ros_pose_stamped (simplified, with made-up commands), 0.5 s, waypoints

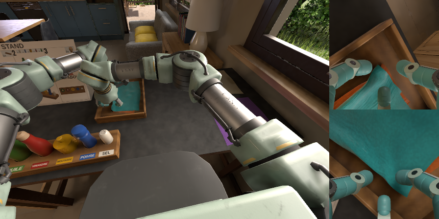R 561 167 58, 44 12 -89, -90 7 -43, 33, tips 0 -25 146, 22 12 146, -21 12 147. L 764 182 59, 54 2 -84, 84 -3 54, 36, tips 0 26 147, 23 -13 147, -23 -13 147. Base. Head -10 48. Camera 104 -12 470, 65 -12 -75, -17 -98 0
right_pose: {position: {x: 0.5613, y: 0.1674, z: 0.0578}, orientation: {x: -0.674, y: 0.701, z: -0.113, w: 0.205}}
right_gripper: {position: 0.0335}
right_thumb: {thumb_x: 0.0000, thumb_y: -0.0247, thumb_z: 0.1463}
right_index: {index_x: 0.0216, index_y: 0.0125, index_z: 0.1463}
right_middle: {middle_x: -0.0213, middle_y: 0.0122, middle_z: 0.1465}
left_pose: {position: {x: 0.7636, y: 0.1818, z: 0.0589}, orientation: {x: 0.686, y: 0.671, z: 0.208, w: 0.192}}
left_gripper: {position: 0.0363}
left_thumb: {thumb_x: 0.0000, thumb_y: 0.0263, thumb_z: 0.1469}
left_index: {index_x: 0.0225, index_y: -0.0131, index_z: 0.1466}
left_middle: {middle_x: -0.0227, middle_y: -0.0131, middle_z: 0.1468}
base: {forward: 0.0000, left: 0.0000, turn_left: 0.000}
head: {pan: -0.175, tilt: 0.839}

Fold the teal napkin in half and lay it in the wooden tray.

right_pose: {position: {x: 0.5616, y: 0.1652, z: 0.0431}, orientation: {x: -0.674, y: 0.701, z: -0.113, w: 0.205}}
right_gripper: {position: 0.0340}
right_thumb: {thumb_x: 0.0000, thumb_y: -0.0246, thumb_z: 0.1463}
right_index: {index_x: 0.0216, index_y: 0.0121, index_z: 0.1463}
right_middle: {middle_x: -0.0214, middle_y: 0.0124, middle_z: 0.1465}
left_pose: {position: {x: 0.7627, y: 0.1822, z: 0.0435}, orientation: {x: 0.686, y: 0.671, z: 0.208, w: 0.192}}
left_gripper: {position: 0.0370}
left_thumb: {thumb_x: 0.0000, thumb_y: 0.0264, thumb_z: 0.1469}
left_index: {index_x: 0.0228, index_y: -0.0133, index_z: 0.1467}
left_middle: {middle_x: -0.0228, middle_y: -0.0132, middle_z: 0.1467}
base: {forward: 0.0000, left: 0.0001, turn_left: 0.000}
head: {pan: -0.176, tilt: 0.839}
